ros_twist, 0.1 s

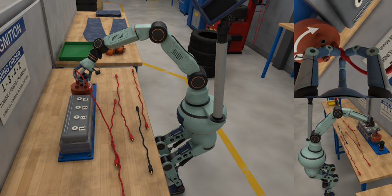R 692 -55 172, 59 30 -74, 73 18 66, 16, tips 0 -16 131, 13 7 132, -16 7 132. Base. Camera 514 1176 834, -17 -82 -54, -98 16 6

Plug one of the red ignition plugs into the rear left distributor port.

twist: {linear: {x: 0.027, y: -0.008, z: -0.028}, angular: {x: 0.00, y: 0.00, z: 0.00}}
gripper: {position: 0.000}
thumb: {thumb_x: 0.000, thumb_y: 0.000, thumb_z: 0.000}
index: {index_x: 0.000, index_y: 0.000, index_z: 0.000}
middle: {middle_x: 0.000, middle_y: 0.000, middle_z: 0.000}
cmd_vel: {linear: {x: 0.000, y: 0.000}, angular: {z: 0.00}}
